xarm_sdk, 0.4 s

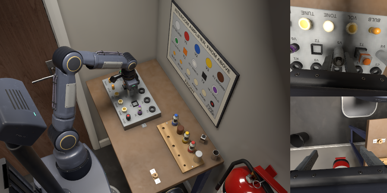R 329 -300 222, 1 0 -100, -3 100 0, 110. L 439 394 85, 0 0 -100, -3 100 0, 27. Camera 166 -464 1224, 23 56 -80, 92 -39 0
right.set_servo_cartesian([329.3, -299.7, 222.0, 179.8, 0.3, -178.4])
right.set_gripper_position(850)
left.set_servo_cartesian([438.9, 394.4, 85.1, 179.8, 0.2, -178.4])
left.set_gripper_position(211)

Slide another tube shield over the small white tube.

right.set_servo_cartesian([329.6, -300.0, 221.8, 179.7, 0.3, -178.4])
left.set_servo_cartesian([438.3, 395.8, 83.4, 179.8, 0.2, -178.4])
left.set_gripper_position(0)
